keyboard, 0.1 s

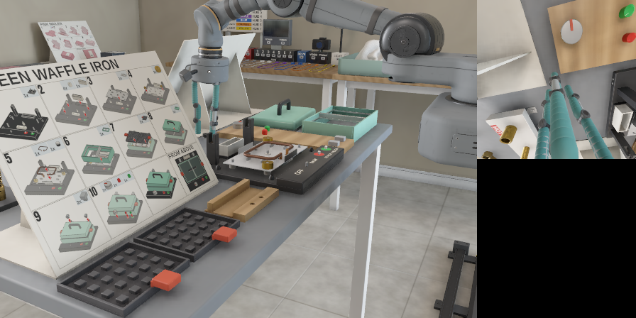R -84 327 1284, -5 100 3, 100 5 3, 37. Base. Camera 355, 0 31 95, 100 0 0

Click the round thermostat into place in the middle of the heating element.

> f2
